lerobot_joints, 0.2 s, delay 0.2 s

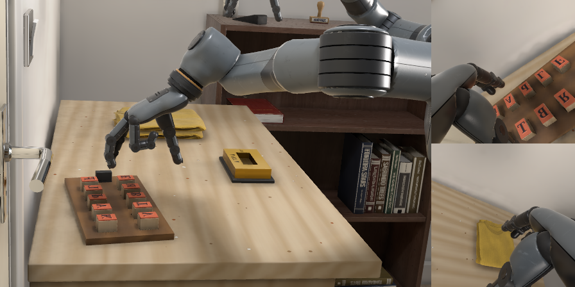R joints 53 73 -12 119 74 -102 46, 541 -274 338, 0 0 -100, 100 0 0, 96, tips 17 -13 122, 29 106 123, 6 107 125, -18 107 121. L joints 79 77 -83 117 55 -76 96, 613 252 119, 0 0 -100, -87 -50 0, 96, tips 17 13 122, 29 -106 123, 6 -107 125, -13 -40 67. Torso joints 558. Camera 210 1409 500, 22 -94 -27, -97 -25 7
{"right_j1.pos": 52.6, "right_j2.pos": 73.4, "right_j3.pos": -11.8, "right_j4.pos": 119.3, "right_j5.pos": 74.5, "right_j6.pos": -101.7, "right_j7.pos": 46.2, "right_grip.pos": 100, "right_thumb_x.pos": 16.8, "right_thumb_y.pos": -12.7, "right_thumb_z.pos": 121.9, "right_index_x.pos": 29.1, "right_index_y.pos": 106.0, "right_index_z.pos": 123.5, "right_middle_x.pos": 5.6, "right_middle_y.pos": 107.0, "right_middle_z.pos": 124.6, "right_ring_x.pos": -18.0, "right_ring_y.pos": 106.8, "right_ring_z.pos": 121.1, "left_j1.pos": 78.8, "left_j2.pos": 77.1, "left_j3.pos": -83.1, "left_j4.pos": 117.4, "left_j5.pos": 54.9, "left_j6.pos": -76.2, "left_j7.pos": 95.6, "left_grip.pos": 100, "left_thumb_x.pos": 16.9, "left_thumb_y.pos": 13.0, "left_thumb_z.pos": 121.8, "left_index_x.pos": 29.1, "left_index_y.pos": -106.0, "left_index_z.pos": 123.5, "left_middle_x.pos": 5.6, "left_middle_y.pos": -106.9, "left_middle_z.pos": 124.6, "left_ring_x.pos": -13.1, "left_ring_y.pos": -39.9, "left_ring_z.pos": 67.3, "t1.pos": 558.2}

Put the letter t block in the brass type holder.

{"right_j1.pos": 52.3, "right_j2.pos": 73.4, "right_j3.pos": -11.8, "right_j4.pos": 119.4, "right_j5.pos": 74.4, "right_j6.pos": -101.6, "right_j7.pos": 46.2, "right_grip.pos": 100, "right_thumb_x.pos": 16.8, "right_thumb_y.pos": -12.7, "right_thumb_z.pos": 121.9, "right_index_x.pos": 29.1, "right_index_y.pos": 105.9, "right_index_z.pos": 123.5, "right_middle_x.pos": 5.6, "right_middle_y.pos": 107.0, "right_middle_z.pos": 124.6, "right_ring_x.pos": -18.0, "right_ring_y.pos": 106.8, "right_ring_z.pos": 121.1, "left_j1.pos": 79.9, "left_j2.pos": 77.5, "left_j3.pos": -86.1, "left_j4.pos": 117.0, "left_j5.pos": 54.1, "left_j6.pos": -75.1, "left_j7.pos": 98.0, "left_grip.pos": 100, "left_thumb_x.pos": 17.0, "left_thumb_y.pos": 12.7, "left_thumb_z.pos": 121.9, "left_index_x.pos": 29.1, "left_index_y.pos": -106.0, "left_index_z.pos": 123.5, "left_middle_x.pos": 5.6, "left_middle_y.pos": -106.9, "left_middle_z.pos": 124.6, "left_ring_x.pos": -12.9, "left_ring_y.pos": -39.9, "left_ring_z.pos": 67.2, "t1.pos": 559.4}
